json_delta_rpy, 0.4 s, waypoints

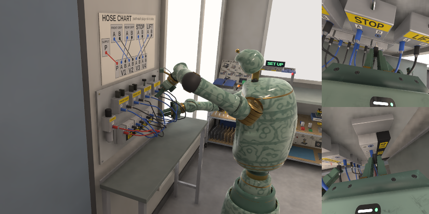R 608 52 197, 64 75 -15, -2 -18 -98, 12. L 607 117 338, 65 1 -76, 2 -100 0, 12. Base. Camera -4 1480 773, 38 -87 -32, -91 -41 3

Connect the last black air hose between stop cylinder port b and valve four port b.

{"right": {"position": {"x": 2.9, "y": 20.5, "z": 7.4}, "rotation": {"roll": 1.1, "pitch": -1.0, "yaw": 0.5}, "grip": 0.00}, "left": {"position": {"x": 4.8, "y": 1.8, "z": -4.7}, "rotation": {"roll": 0.0, "pitch": -0.1, "yaw": -1.1}, "grip": 0.00}, "base": {"forward": -0.2, "left": -0.1, "turn_left": 0.0}}
